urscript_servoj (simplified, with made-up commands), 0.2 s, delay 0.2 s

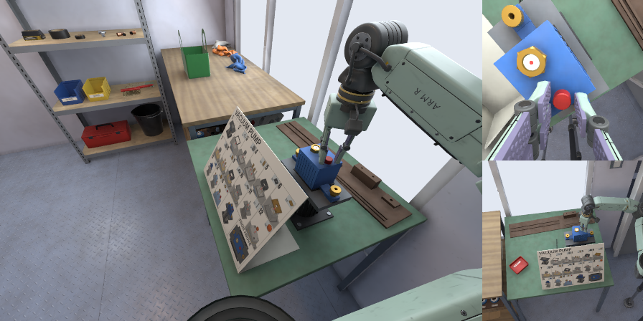R joints 83 107 -68 101 -68 107 -140, 622 -226 259, 0 0 -100, -27 -96 0, 26. Torso joints 609. Base. Head 0 42. Camera 239 0 585, 74 0 -67, 0 -100 0
servoj([1.4554, 1.8710, -1.1894, 1.7563, -1.1891, 1.8694, -2.4513])
rq_move(201)
set_torso([0.609])
set_base([0.000, 0.000, 0.0000])
set_head([0.0007, 0.7336])

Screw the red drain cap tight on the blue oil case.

servoj([1.4469, 1.8521, -1.1773, 1.7578, -1.2047, 1.8855, -2.6575])
rq_move(255)
set_torso([0.610])
set_base([0.000, 0.000, 0.0001])
